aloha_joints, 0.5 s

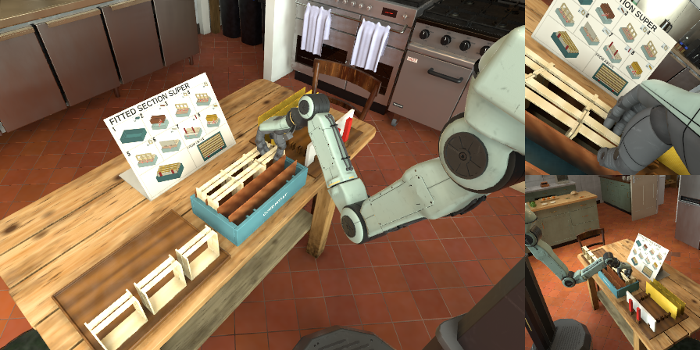R joints -4 19 104 17 -88 -22, 656 118 129, 2 2 -100, 86 52 2, 31, tips 19 30 149, 31 80 150, 8 80 150, -13 51 69. Torso joints 617. Base. Camera -170 447 871, 68 -25 -69, -32 -95 2
[-0.069, 0.340, 1.809, 0.294, -1.539, -0.386, 0.27, 0.019, 0.030, 0.149, 0.031, 0.080, 0.150, 0.008, 0.080, 0.150, -0.013, 0.051, 0.069, 0.617, 0.000, 0.000, 0.000]

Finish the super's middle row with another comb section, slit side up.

[-0.069, 0.341, 1.808, 0.294, -1.540, -0.386, 0.34, 0.020, 0.026, 0.149, 0.031, 0.085, 0.150, 0.008, 0.085, 0.150, -0.013, 0.049, 0.076, 0.617, 0.000, 0.000, 0.000]
